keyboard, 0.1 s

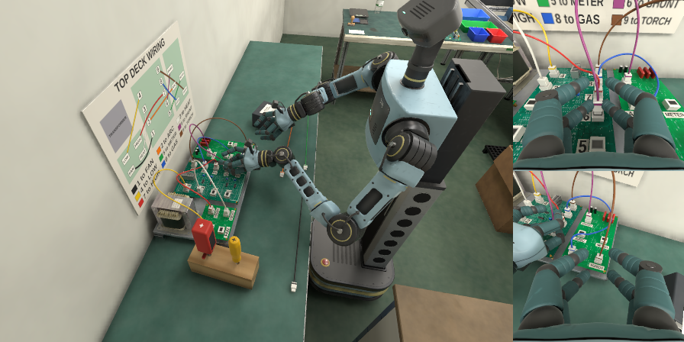R 14 684 855, -83 56 3, -7 -14 99, 26, tips 19 -21 131, 19 22 132, -19 20 131, -19 -21 131. L -116 730 735, -95 25 18, 18 -1 98, 21, tips 19 17 131, 19 -20 131, -19 -13 130, -19 11 130. Base. Camera 822, 0 73 68, 100 0 0

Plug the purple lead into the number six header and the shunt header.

L> d1 x1
